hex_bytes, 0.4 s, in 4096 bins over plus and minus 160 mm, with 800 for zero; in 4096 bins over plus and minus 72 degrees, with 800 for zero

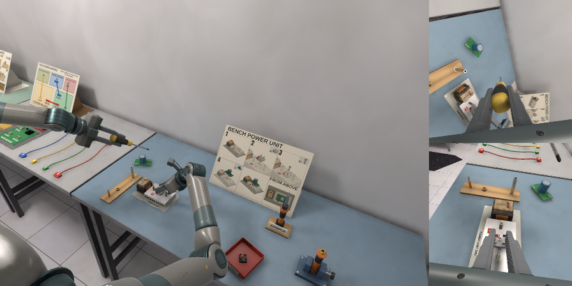R -199 877 875, -62 70 35, 49 0 87, 22. L -371 679 955, 64 62 45, 40 -77 49, 29. Base. Camera 938, 3 58 82, 100 -5 0

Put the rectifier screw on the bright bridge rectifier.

87E7FE75080080A800A0D7AA80A82A8358087D1DAD800800800
